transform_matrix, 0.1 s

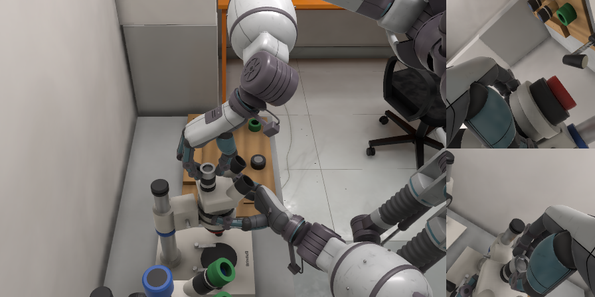R 648 217 1189, 2 1 -100, 100 0 2, 26, tips 22 34 153, 34 80 154, 9 80 154. L 622 213 1066, 99 -4 10, 4 100 0, 82, tips 21 -8 153, 34 -109 155, 9 -110 154. Base. Camera 618 868 1893, 0 -71 -70, -100 1 0
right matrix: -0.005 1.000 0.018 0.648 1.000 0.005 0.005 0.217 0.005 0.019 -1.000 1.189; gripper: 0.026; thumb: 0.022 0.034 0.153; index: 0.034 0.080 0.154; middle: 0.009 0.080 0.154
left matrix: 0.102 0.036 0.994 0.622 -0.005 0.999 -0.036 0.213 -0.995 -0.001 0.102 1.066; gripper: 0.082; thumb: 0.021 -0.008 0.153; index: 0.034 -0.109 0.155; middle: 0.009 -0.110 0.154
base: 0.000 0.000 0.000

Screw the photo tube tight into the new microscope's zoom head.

right matrix: 0.362 0.932 0.020 0.648 0.932 -0.362 0.003 0.218 0.010 0.017 -1.000 1.188; gripper: 0.011; thumb: 0.023 0.047 0.150; index: 0.033 0.076 0.153; middle: 0.008 0.073 0.152
left matrix: 0.102 0.035 0.994 0.621 -0.006 0.999 -0.035 0.214 -0.995 -0.002 0.102 1.066; gripper: 0.067; thumb: 0.023 -0.035 0.151; index: 0.033 -0.096 0.155; middle: 0.008 -0.096 0.152
